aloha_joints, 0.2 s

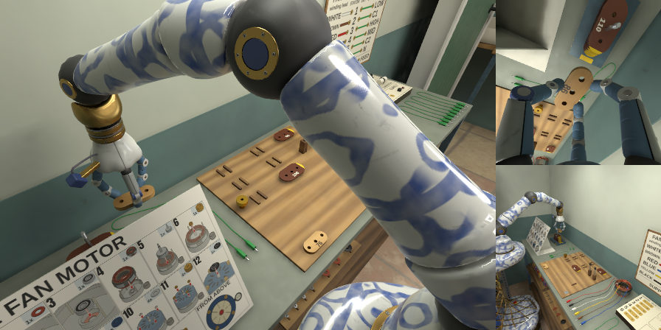R joints 2 48 11 67 -9 66 25, 642 40 196, 0 0 -100, 96 -28 0, 42, tips 0 -33 147, 24 15 146, -23 13 146. Torso joints 586. Base. Camera 201 234 632, 44 -62 -65, -81 -58 0
[0.039, 0.837, 0.198, 1.163, -0.160, 1.152, 0.441, 0.30, 0.000, -0.033, 0.147, 0.024, 0.015, 0.146, -0.023, 0.013, 0.146, 0.586, 0.000, 0.000, 0.000]

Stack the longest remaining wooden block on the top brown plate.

[-0.052, 0.948, 0.210, 0.966, -0.171, 1.235, 0.443, 0.19, 0.000, -0.020, 0.143, 0.019, 0.004, 0.143, -0.023, 0.007, 0.144, 0.586, 0.000, 0.000, 0.000]
